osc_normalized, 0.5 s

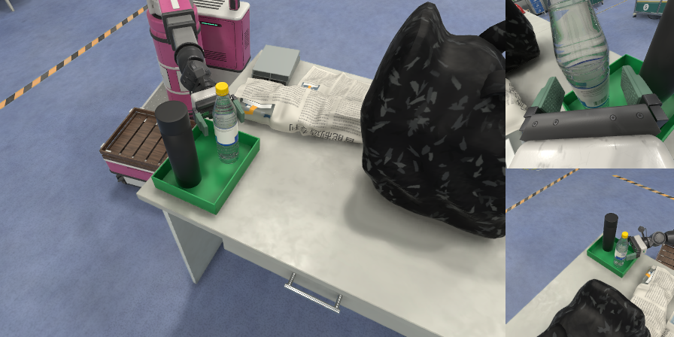R 618 507 128, 69 71 -14, 72 -70 0, 94. Camera 1193 777 720, -59 -20 -78, -30 95 -1

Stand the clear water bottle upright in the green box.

[-0.347, -0.358, 0.001, 0.000, 0.000, 0.000, -1.00]
